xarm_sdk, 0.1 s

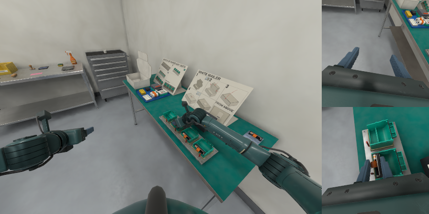R 606 -114 64, 58 33 -74, 50 -87 0, 26. L 433 335 192, 80 16 -58, 19 -98 -1, 83. Base. Camera 117 -3 545, 81 -2 -59, -3 -100 0
right.set_servo_cartesian([606.3, -114.5, 64.1, 180.0, -41.9, 29.9])
right.set_gripper_position(203)
left.set_servo_cartesian([433.4, 335.1, 192.1, -179.0, -54.8, 10.1])
left.set_gripper_position(642)
base.move(0.0, 0.0, 0.0)

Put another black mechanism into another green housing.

right.set_servo_cartesian([606.4, -114.4, 52.4, 179.9, -42.1, 29.9])
right.set_gripper_position(119)
left.set_servo_cartesian([433.4, 335.1, 192.2, -179.0, -54.8, 10.1])
base.move(0.1, 0.1, 0.0)
